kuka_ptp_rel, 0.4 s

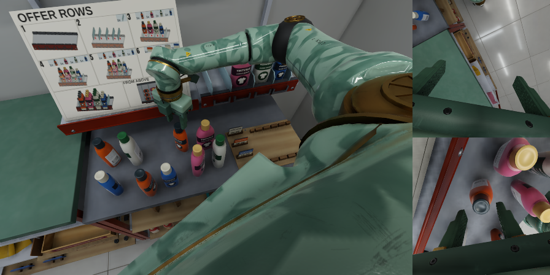R joints 75 46 -89 102 -134 97 102, 443 -224 973, 0 0 -100, -97 -26 0, 48. L joints 168 67 -131 108 -113 142 -173, 325 379 1350, 1 1 -100, -43 90 0, 110. Torso joints 429. Base. Head -41 56. Camera 91 -46 1454, 42 -36 -83, -66 -75 0

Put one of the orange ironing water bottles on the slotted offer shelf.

R: PTP_REL {A1 -1.63, A2 -0.49, A3 -0.15, A4 -1.11, A5 -0.64, A6 -1.58, A7 0.34}
L: PTP_REL {A1 -0.05, A2 -0.04, A3 0.03, A4 -0.03, A5 0.03, A6 -0.03, A7 0.02}
